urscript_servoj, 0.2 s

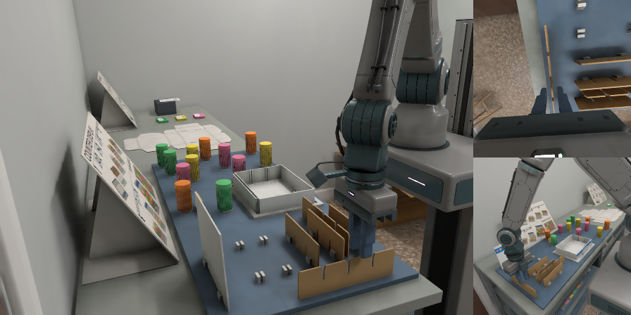R joints -37 37 0 112 1 31 38, 437 284 89, -1 0 -100, -3 -100 0, 20. Torso joints 612. Camera 827 777 467, -30 -90 -32, -94 34 -5
servoj([-0.6510, 0.6486, -0.0083, 1.9514, 0.0181, 0.5461, 0.6565])
rq_move(209)
set_torso([0.612])

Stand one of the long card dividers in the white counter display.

servoj([-0.6488, 0.7081, -0.0076, 1.9469, 0.0189, 0.4877, 0.6533])
